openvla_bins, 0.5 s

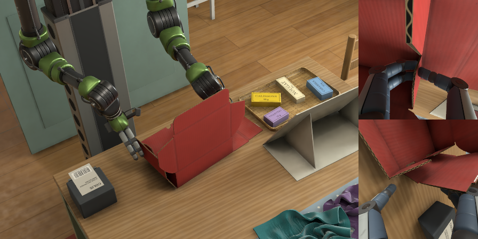R -146 107 1695, 48 86 19, 18 11 -98, 93, tips 0 -55 145, 12 55 147, -12 54 146. L 145 66 1777, 1 88 47, 80 -29 53, 0, tips 0 6 127, 12 -8 130, -12 -7 129. Base. Camera 1293, -7 -73 -68

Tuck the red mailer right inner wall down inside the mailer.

135 121 130 129 154 141 184 128 133 129 128 124 129 128 124 129 128 128 128 128 128 128 0 128 128 128 128 128 128 128 128 128 128 128 128
